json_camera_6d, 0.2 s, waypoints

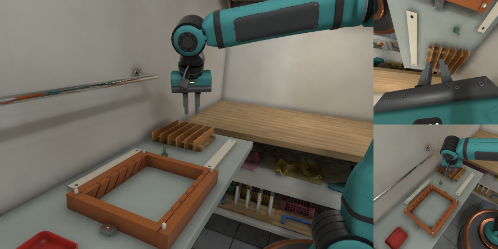R 15 -46 758, 2 78 62, -100 2 1, 20. Camera 345, 6 -95 -30
{"arm": {"position": [0.015, -0.046, 0.758], "rotation": [0.007, 0.623, -0.782, -1.000, 0.023, 0.010], "gripper": 0.020}}

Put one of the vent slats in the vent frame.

{"arm": {"position": [0.042, -0.033, 0.825], "rotation": [-0.198, 0.676, -0.710, -0.976, -0.069, 0.206], "gripper": 0.020}}
